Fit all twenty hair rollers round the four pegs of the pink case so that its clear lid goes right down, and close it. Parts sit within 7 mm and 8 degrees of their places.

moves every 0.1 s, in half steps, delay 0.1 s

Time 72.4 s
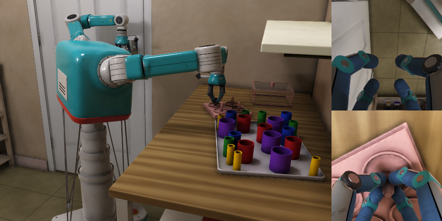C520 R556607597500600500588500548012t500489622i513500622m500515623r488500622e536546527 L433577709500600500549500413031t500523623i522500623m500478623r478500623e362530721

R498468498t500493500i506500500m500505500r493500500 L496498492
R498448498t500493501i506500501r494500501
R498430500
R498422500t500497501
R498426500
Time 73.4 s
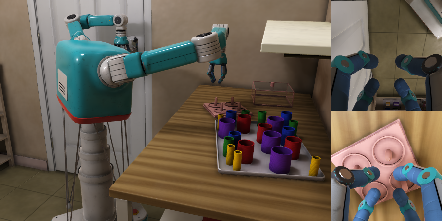C520 R556583597500600500588500548026t500480623i519500623m500520623r480500623e534536528 L432577707500600500549500413031t500523623i522500623m500478623r478500623e361531721

Rm500501501
B500500501
B500500511
B499500528
R498498502 L496498500 B499500542
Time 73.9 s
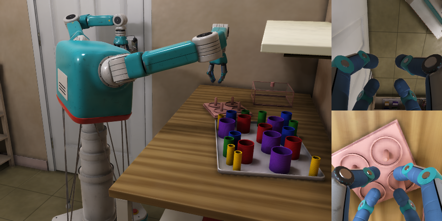C520 R556583600500600500587500550027t500480623i519500623m500521624r480500623e535536529 L430577708500600500551500414031t500523623i522500623m500478623r478500623e360531720

B499502544
B499504535
B500505519
R500496496 L500496498
L500496498
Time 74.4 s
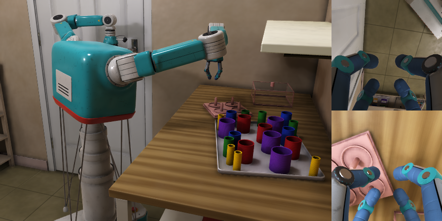C520 R554583615500600500580500559027t500480623i519500623m500521624r480500623e541536543 L417577708500600500560500420031t500523623i522500623m500478623r478500623e344531711

hold
hold
hold
hold
R498500484500508500500t500497501i504500501m500502500r497500500 B500500500
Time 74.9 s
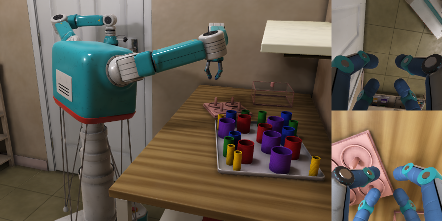C520 R554583615500600500580500559027t500480623i519500623m500521624r480500623e542536543 L417577708500600500560500420031t500523623i522500623m500478623r478500623e345531711

R497502466500518500500
R497508442498526500500t500497500i503500500
R495510422498532500500
R494512404498536500500
R496514396498536500500
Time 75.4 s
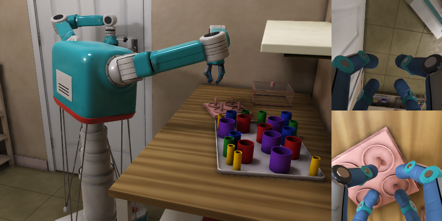C520 R554585601500600499591500541032t500477623i523500623m500523624r477500623e542536532 L417577708500600500560500420031t500523623i522500623m500478623r478500623e345531711

R494516394498534500500
R494516392500534502500
R494514392500536502500
R494514392498536500500
R494516394498534500500
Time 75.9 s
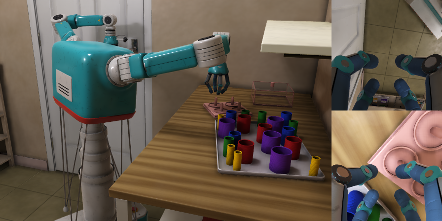C520 R553590572499600499600501508033t500477623i523500623m500523624r477500623e534537505 L417577708500600500560500420031t500523623i522500623m500478623r478500623e345531711

R496516394498536500500
R496516394498536500500
R494514394498534502500
R494514402498534502500
R497512414498534500500
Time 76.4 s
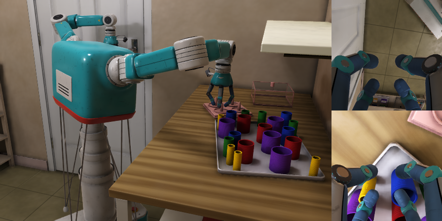C520 R553595543498600498597502476033t500477623i523500623m500523624r477500623e518535484 L417577708500600500560500420031t500523623i522500623m500478623r478500623e345531711

R497508436498530500500
R497504458498522500500
R500500480
R500498494500502500500
hold
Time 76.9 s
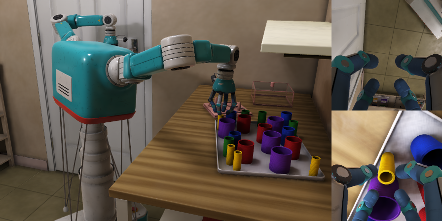C520 R553597531497600497590501457033t500477623i523500623m500523624r477500623e508534477 L417577708500600500560500420031t500523623i522500623m500478623r478500623e345531711

hold
R498512500t500505500i496500500m500494500r505500500
R498526502
R498524500t500505500i496500500r506500500
R498514500t500502500m500498499r502500499
Rt500504498i494500498m500493497r506500497
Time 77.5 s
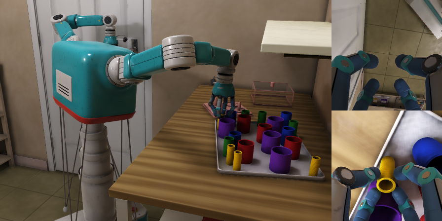C520 R552601531497600497590501457023t500481623i520500623m500518624r481500623e508534477 L417577708500600500560500420031t500523623i522500623m500478623r478500623e345531711

R500496500t500502500i497500500m500499500r502500500
R500480500t500503499i497500499m500496499r504500499
R500464500t500506498i493500497m500491496r508500497
R498440498t500508496i489500494m500486493r513500494
R500422502r511500494
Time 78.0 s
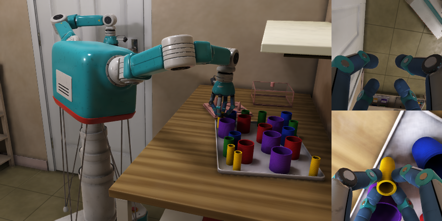C520 R552599531497600497590501457018t500484623i516500622m500515623r484500622e508534477 L417577708500600500560500420031t500523623i522500623m500478623r478500623e345531711

R504422514i491500496m500489495r510500495
R511436532i491500496
R521458558m500488494r510500495
R529476580
R536488595e575504567
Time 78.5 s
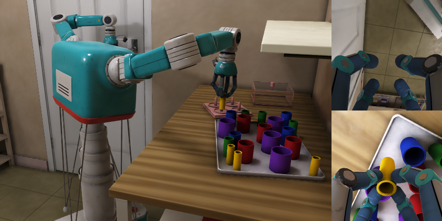C520 R555582538497600497590501457017t500484622i516500622m500515622r485500622e513534481 L417577708500600500560500420031t500523623i522500623m500478623r478500623e345531711

R538496601
R538496605500500498500
R538500603
R540498603502500498500
R538496603
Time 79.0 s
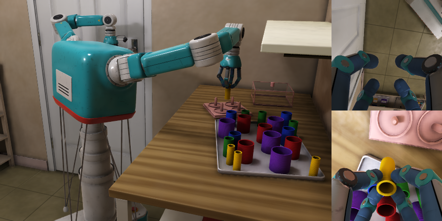C520 R564581566497600497590501457017t500484622i516500622m500514622r485500622e532535503 L417577708500600500560500420031t500523623i522500623m500478623r478500623e345530711

R536496603e538504601
R538500601e530500608
R533512591
R527522576
R519528550
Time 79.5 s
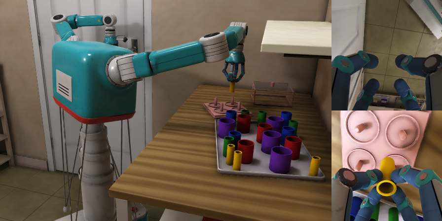C520 R574582594498600498590501457017t500484622i516500622m500514622r485500622e542537530 L417577708500600500560500420031t500523623i522500623m500478623r478500623e345531711

R510526528
R502514510
hold
hold
hold
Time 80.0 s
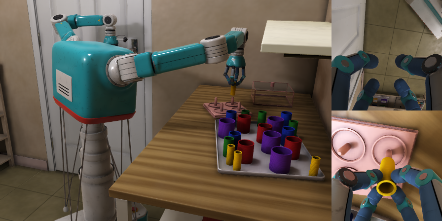C520 R577587601498600498590501457017t500484622i516500622m500514622r485500622e543540538 L417577708500600500560500420031t500523623i522500623m500478623r478500623e345531711

R500508500
R502520502
R502536500
R500546498
R498542500
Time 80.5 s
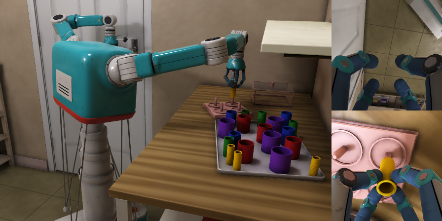C520 R577592601498600498590501457017t500484622i516500622m500514622r485500622e543542538 L417577708500600500560500420031t500523623i522500623m500478623r478500623e345531711

R498532500
R500516500
hold
hold
hold
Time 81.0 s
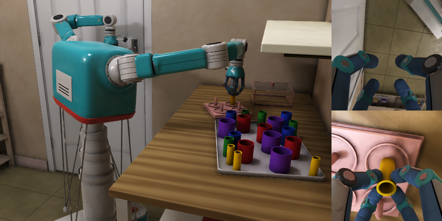C520 R577600602498600498590501457017t500484622i516500622m500514622r485500622e544545538 L417577708500600500560500420031t500523623i522500623m500478623r478500623e345531711

Rt500504498i495500498m500494497r506500497
R498494498t500501500i499500500m500499500r501500500
R498492498t500498500i502500500m500502500r499500500
R500488498t500497500i503500500m500503500r497500500
R500478498t500496500i504500500m500504500r496500500
R500468494t500496500i504500500m500504500r496500500
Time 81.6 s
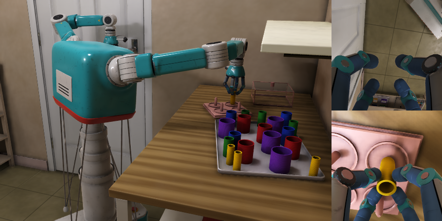C520 R577599601498600498590501457021t500482623i518500622m500517623r484500622e544545538 L417577708500600500560500420031t500523623i522500623m500478623r478500623e345531711

R502462476500504498500m500505500r496500500
R505460454500508496500t500498500r496500500
R509474428498512494500i502500500
R513490408498514492500i502500501r498500501
R514500398498514492500
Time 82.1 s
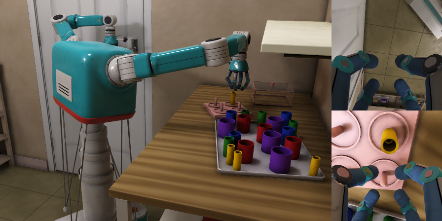C520 R579590590501600497587497451031t500478623i522500622m500522623r478500622e543541530 L417577708500600500560500420031t500523623i522500623m500478623r478500623e345531711

R516500396496516492500t500499501
R516500396496516492500t500499500m500501500
R516502396498516492500
R514502394498516492500e465488431
R514500394496514492500
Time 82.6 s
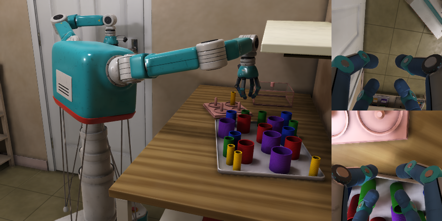C520 R585592561509599494578490439033t500477623i523500623m500523623r477500623e537540508 L417577708500600500560500420031t500523623i522500623m500478623r478500623e345531711

R516500396498514492500
R516502394498516494500
R516502394498516494500
R516502396496516492500
R516502396496516492500
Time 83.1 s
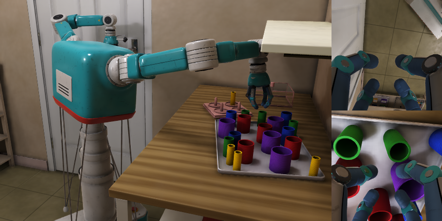C520 R590592533514599491568483429033t500477623i523500623m500523623r477500623e527538493 L417577708500600500560500420031t500523623i522500623m500478623r478500623e345530711

R516500394498516492500
R516500394498514492500
R516502396496514492500
R516502396496516492500
R516500396498516490500
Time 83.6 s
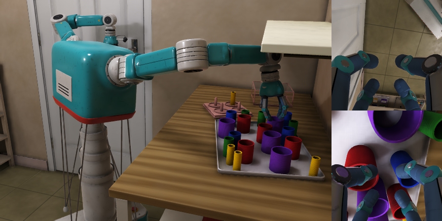C520 R596593504520597485556476420033t500477623i523500623m500523623r477500623e518537484 L417577708500600500560500420031t500523623i522500623m500478623r478500623e345530711

R516500396498516490500
R516502394498516492500
R516502396496516492500
R516500396496514492500
R516500396498514492500
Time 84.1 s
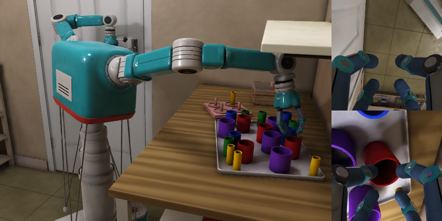C520 R601594475524595480541471414033t500477623i523500623m500523623r477500623e515537481 L417577708500600500560500420031t500523623i522500623m500478623r478500623e345531711

R518502398498516492500
R516502406496516492500
R515500418496514490500
R509498438498512492500
R505498460498510494500
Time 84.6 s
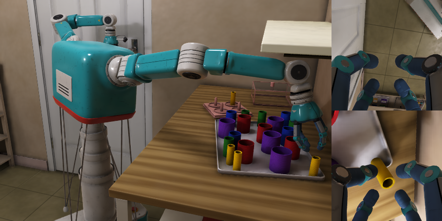C520 R606595450528592474527466410033t500477623i523500623m500523623r477500623e520541484 L417577708500600500560500420031t500523623i522500623m500478623r478500623e345531711

R504498480
hold
hold
hold
R496506498
R494516496
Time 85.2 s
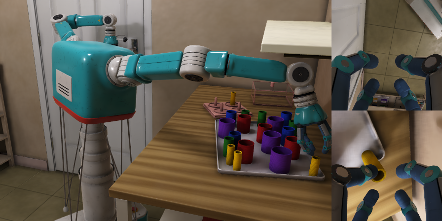C520 R606595446529592472523465409033t500477623i523500623m500523623r477500623e522543485 L417577708500600500560500420031t500523623i522500623m500478623r478500623e345530711

R494528496
R498536498
R500534500
R500524500
R500510500
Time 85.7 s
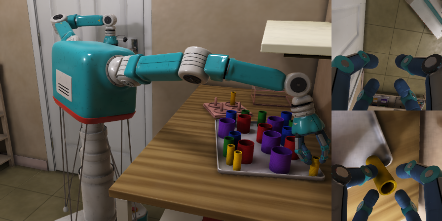C520 R606603446529592472523465409033t500477623i523500623m500523623r477500623e522545484 L417577708500600500560500420031t500523623i522500623m500478623r478500623e345530711

R498502500
hold
hold
R500502500t500503500i496500500m500497500r505500500
R500506500t500504500i495500500m500496500
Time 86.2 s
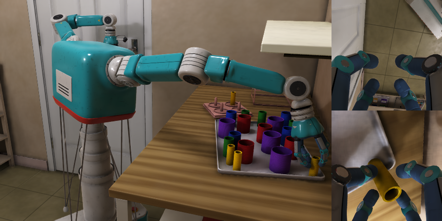C520 R605605446529592472523465409033t500477623i523500623m500523623r477500623e522545484 L417577708500600500560500420031t500523623i522500623m500478623r478500623e345530711

R500506500t500504500i495500500r506500500
Rt500504500i495500500m500496500
Rt500501500i498500499m500499500r502500499
R500494500t500504499i493500497m500494498r507500497
R500482500t500507496i488500494m500489495r512500494
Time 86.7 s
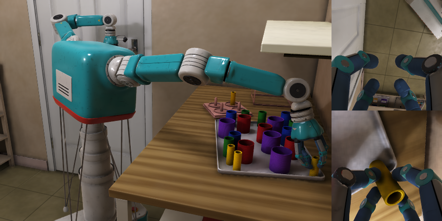C520 R606606446529592472523465409023t500482623i517500623m500519623r483500623e522546484 L417577708500600500560500420031t500523623i522500623m500478623r478500623e345530711

R498466498t500509496i487500494m500487494r514500493
R498444498t500507497m500490496r513500494
R498430500m500491496
R496434504
R494450512502500502500
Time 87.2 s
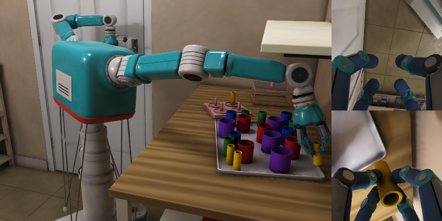C520 R605594446529592472523465409018t500484622i515500622m500515622r485500622e521543484 L417577708500600500560500420031t500523623i522500623m500478623r478500623e345530711

R487470538
R479484564
R471492584500500502500
R470498597502502502500
R470500603502500502500
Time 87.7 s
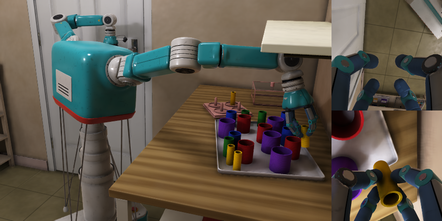C520 R601588459528592473524466409018t500484622i515500622m500515622r485500622e514537480 L417577708500600500560500420031t500523623i522500623m500478623r478500623e345530711

R468498605502500504500
R468498605
R468498605502500502500
R468498603504500502500
R468498603
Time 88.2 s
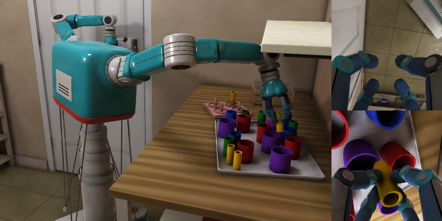C520 R592588487526593474524468408018t500484622i515500622m500515622r485500622e509533478 L417577708500600500560500420031t500523623i522500623m500478623r478500623e345530711

R470498603502500502500
R468496603
R464484597502500504500
R459472593
R462474595502500502500
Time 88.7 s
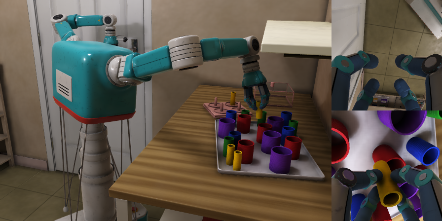C520 R582586517524594476524470408018t500484622i515500622m500515622r485500622e513534480 L417577708500600500560500420031t500523623i522500623m500478623r478500623e345530711

R466484599502500502500
R470492603e547508541
R472498602502500502500e549504549
R472496604502500502500
R472498602
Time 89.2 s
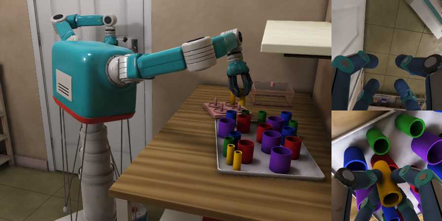C520 R572583544523595478525472407018t500484622i515500622m500515622r485500622e524537490 L417577708500600500560500420031t500523623i522500623m500478623r478500623e345530711

R472498602502500502500
R472498602
R470496605502498502500
R472498602502500502500e535502585
R472498602504500502500e525488586
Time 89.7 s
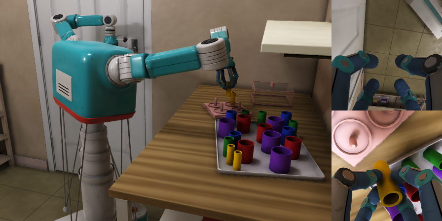C520 R564583573522595479526474407018t500484622i515500622m500515622r485500622e537540510 L417577708500600500560500420031t500523623i522500623m500478623r478500623e345530711

R472500598e517480588
R475514584502500502500e511484576
R481528568e509498562
R489530544i489499495r513499493
R492526524502500500500
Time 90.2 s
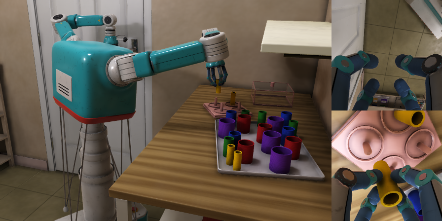C520 R557588595520596480526475407018t500484622i515500622m500515622r485500622e542537532 L417577708500600500560500420031t500523623i522500623m500478623r478500623e345530711

R496516508
hold
hold
R498496500i488499495r513499494
hold
R498500500504500502500
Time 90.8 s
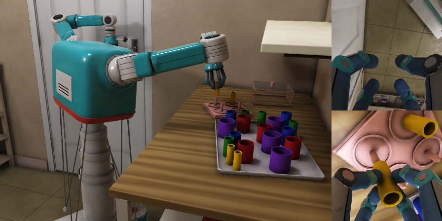C520 R557591598520596481526476406018t500484622i515500622m500515622r485500622e543539535 L417577708500600500560500420031t500523623i522500623m500478623r478500623e345530711

R498504502506500506500
R498510500i488499494m500492496r513499493
R498516500
R498532500
R498544500
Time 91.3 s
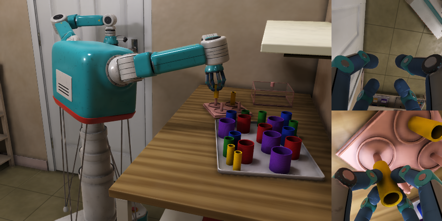C520 R556594598517597484526479406018t500484622i515500622m500515622r485500622e543540534 L417577708500600500560500420031t500523623i522500623m500478623r478500623e345530711

R500542500i488499494m500492497r513499493
R500532500i488499494r513499493
R498516500i488499494r513499493
Ri488499494r513499493
Ri488499494r513499493
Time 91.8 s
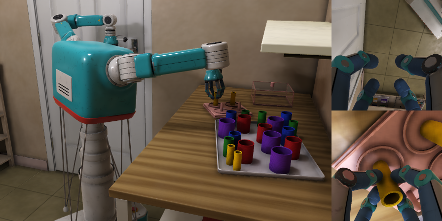C520 R556603598517597484526479406018t500484622i515500622m500516622r485500622e544545534 L417577708500600500560500420031t500523623i522500623m500478623r478500623e345530711

Ri488499494r513499493
Rt500505498i491499496m500494497r510499495
Rt500502499i497500498m500498499r503500498
Rt500499500i501500500m500501500r499500500
R500494500t500498500i502500500m500502500r498500500
R500488500t500497500i503500500m500503500r497500500
R498478498t500496500i504500500m500504500r497500500
R498466496t500497500i504500500r496500500
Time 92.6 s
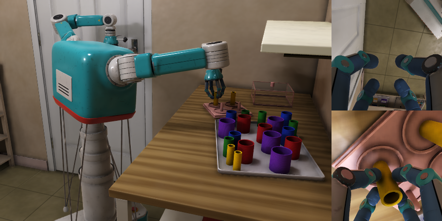C520 R556602598517597484526479406022t500482622i518500622m500518622r483500623e544544534 L417577708500600500560500420031t500523623i522500623m500478623r478500623e345530711

R498452490t500497500i504500500m500503500r496500500
R498444478i503500501m500502501
R497458448500500502500t500498501m500502501r497500501
R495478418500502506500
R494492398500504508500
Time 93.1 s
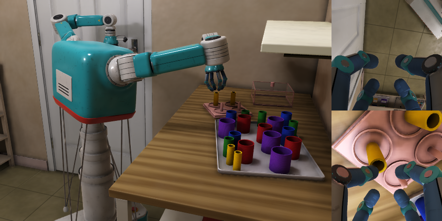C520 R556592593517597484526480406031t500478623i523500623m500522623r478500623e542539528 L417577708500600500560500420031t500523623i522500623m500478623r478500623e345530711

R494500390498504510500m500501500
R494502390498504510500
R496502390498506512500
R496502390498506512500
R494502390498504512500
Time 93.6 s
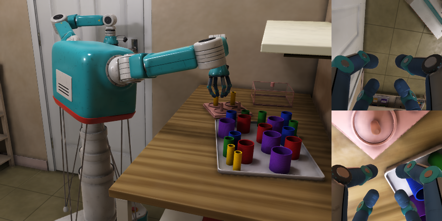C520 R555592564507598482524481405033t500477623i523500623m500523623r477500623e533538502 L417577708500600500560500420031t500523623i522500623m500478623r478500623e345530711

R494502390500504510500
R494502390500506510500
R494502390498506512500
R496502390498504512500
R496502392498504510500
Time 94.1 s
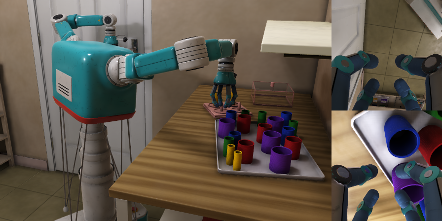C520 R555593537498598482522482404033t500477623i523500623m500523623r477500623e517535483 L417577708500600500560500420031t500523623i522500623m500478623r478500623e345530711

R494502392498504510500
R496500390498506510500e450496471
R496500390498506510500e456500475
R496502390498504512500
R496502390498504512500
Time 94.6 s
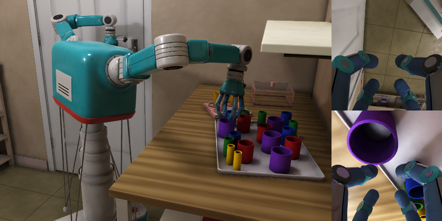C520 R554594504486597480519483403033t500477623i523500623m500523623r477500623e502533473 L417577708500600500560500420031t500523623i522500623m500478623r478500623e345530711

R496502390500504510500
R496502390500504510500
R496502390498506510500
R496502392498506510500
R496502400498504510500
